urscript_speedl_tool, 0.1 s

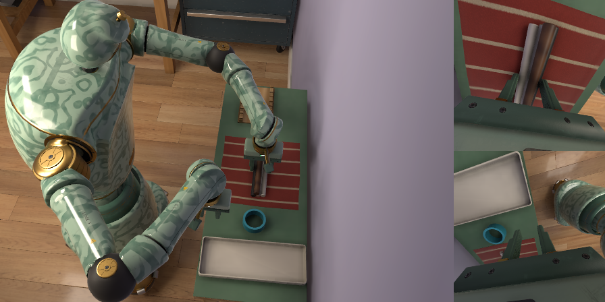R -43 1026 511, 1 100 8, -99 0 12, 33. L 109 1114 712, 0 100 1, -99 -1 13, 45. Base. Camera 1133, 0 82 57, 100 0 0

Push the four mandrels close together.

speedl(in_tool([0.000, 0.000, 0.000, 0.00, 0.00, 0.00]), a=5) # right
rq_move(179) # right
speedl(in_tool([0.000, 0.000, 0.000, 0.00, 0.00, 0.00]), a=5) # left
rq_move(152) # left
set_base([0.000, 0.000, 0.00])
